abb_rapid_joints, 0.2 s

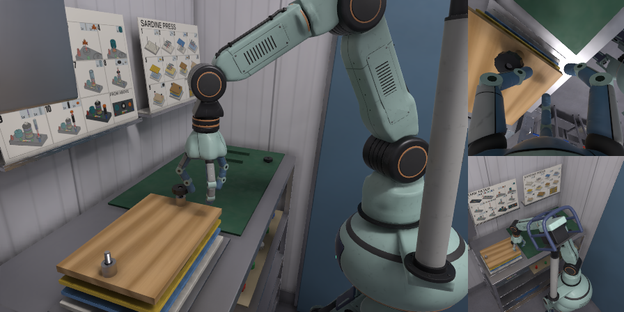R joints -32 16 101 -5 57 -153, 396 247 1051, 1 0 -100, -99 -14 -1, 61, tips 0 -33 145, 36 20 147, -36 21 147. Torso joints 280. Base. Camera 124 815 1381, 31 -88 -36, -94 -35 4
MoveAbsJ [-32.2,15.7,100.9,-5.1,56.8,-153.2], vmax, fine, tool0;
g_MoveTo 61.0;
Set_thumb [0.0,-33.0,144.7];
Set_index [35.9,20.4,147.0];
Set_middle [-35.7,20.8,146.8];
Set_torso [280.3];
Set_base [0.0,0.0,0.0];

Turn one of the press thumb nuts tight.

MoveAbsJ [-33.5,18.1,97.4,-5.0,58.0,-152.5], vmax, fine, tool0;
g_MoveTo 64.1;
Set_thumb [0.0,-39.3,146.7];
Set_index [35.8,20.3,147.1];
Set_middle [-35.6,20.8,146.9];
Set_base [0.2,0.1,0.0];
